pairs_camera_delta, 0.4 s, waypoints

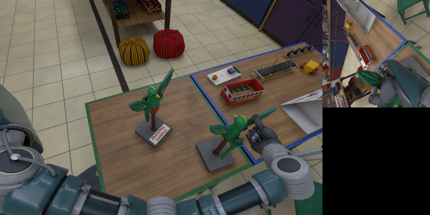R 309 34 563, -26 -78 56, 53 37 76, 23, tips 17 21 106, 17 73 108, 6 45 63, -10 43 56, -22 41 51. Base. Camera 748, 3 -58 -81

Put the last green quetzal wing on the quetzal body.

position x=+0 y=+0 z=+1 grip=+5 thumb thumb_x=-2 thumb_y=-4 thumb_z=+0 index index_x=-1 index_y=+3 index_z=-1 middle middle_x=+0 middle_y=+0 middle_z=+0 ring ring_x=+0 ring_y=+0 ring_z=+0 little little_x=+1 little_y=-1 little_z=+1 | base forward=+0 left=+0 turn_left=+0.0
